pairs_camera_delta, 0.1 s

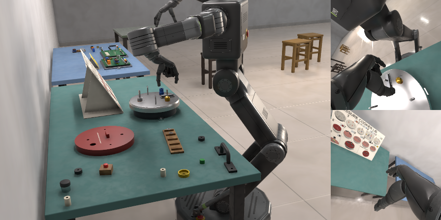R 7 -499 2121, 5 94 34, -100 5 -1, 96, tips 15 -12 123, 21 106 124, 4 106 125, -13 107 122, -28 104 102. L 11 -130 1701, 5 94 34, -90 18 -38, 49, tips 15 -3 125, 15 -90 125, 6 -43 74, -10 -40 66, -21 -39 59. Base. Camera 609, -5 -94 -34

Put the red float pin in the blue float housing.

R: position x=+0 y=+0 z=+0 thumb thumb_x=+0 thumb_y=+0 thumb_z=+0 index index_x=+0 index_y=+0 index_z=+0 middle middle_x=+0 middle_y=+0 middle_z=+0 ring ring_x=+0 ring_y=+0 ring_z=+0 little little_x=+0 little_y=+0 little_z=+0 | L: position x=+0 y=+0 z=+0 grip=+1 thumb thumb_x=+0 thumb_y=+1 thumb_z=+0 index index_x=+0 index_y=+0 index_z=+0 middle middle_x=+0 middle_y=+0 middle_z=-1 ring ring_x=+0 ring_y=+0 ring_z=+0 little little_x=+0 little_y=+0 little_z=+0 | base forward=+0 left=+0 turn_left=+6.1
